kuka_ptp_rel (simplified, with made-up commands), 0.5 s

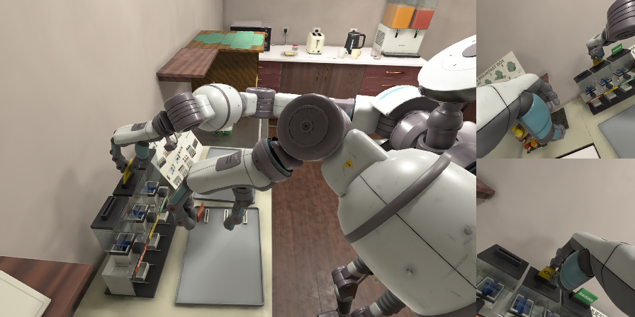R joints 104 31 -70 85 -146 84 -120, 930 -149 382, 31 -12 -94, 92 -22 33, 0, tips 22 47 152, 34 65 154, 9 66 153. L joints 125 54 -80 109 76 -77 46, 716 187 491, 16 -3 -99, -97 20 -16, 50, tips 21 -23 153, 34 -93 154, 9 -93 154. Torso joints 519. Base. Camera 727 517 867, -15 -79 -59, -98 18 1

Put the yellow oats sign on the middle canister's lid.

R: PTP_REL {A1 2.27, A2 -4.57, A3 2.51, A4 -13.38, A5 12.26, A6 3.48, A7 -8.29}
